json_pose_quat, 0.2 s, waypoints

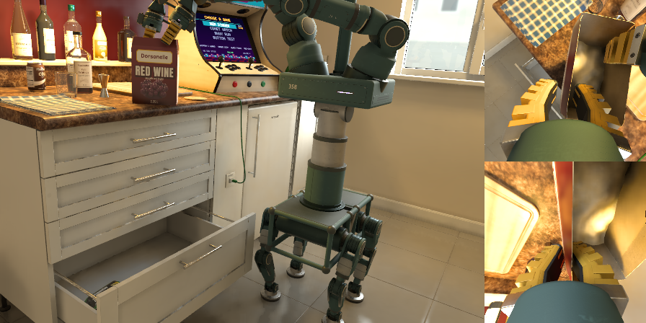R 522 -576 931, 25 -12 -96, 69 72 8, 3. L 537 -452 955, 37 -37 -85, -74 -67 -3, 26. Camera 1549 598 936, -79 -54 -28, -58 81 6
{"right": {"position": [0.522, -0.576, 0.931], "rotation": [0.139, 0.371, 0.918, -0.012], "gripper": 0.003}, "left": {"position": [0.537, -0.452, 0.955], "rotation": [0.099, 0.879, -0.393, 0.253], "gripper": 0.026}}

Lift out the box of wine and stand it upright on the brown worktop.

{"right": {"position": [0.523, -0.575, 0.935], "rotation": [0.141, 0.369, 0.918, -0.011], "gripper": 0.000}, "left": {"position": [0.536, -0.451, 0.955], "rotation": [0.098, 0.879, -0.393, 0.252], "gripper": 0.024}}
